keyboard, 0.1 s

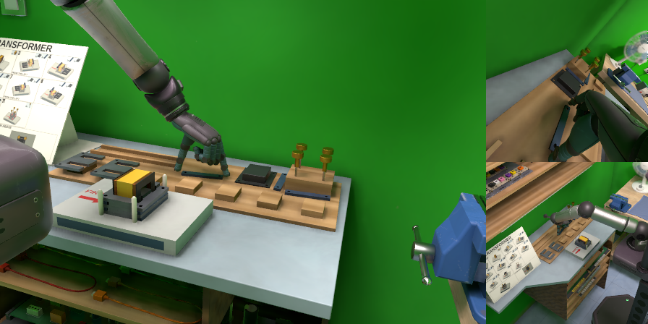R -70 334 848, 1 100 0, 99 -1 -13, 70, tips 15 -12 123, 15 102 125, 6 44 74, -10 41 66, -21 39 59. Base. Camera 361, 2 34 94, 100 -6 0

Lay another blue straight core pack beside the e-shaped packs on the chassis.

-
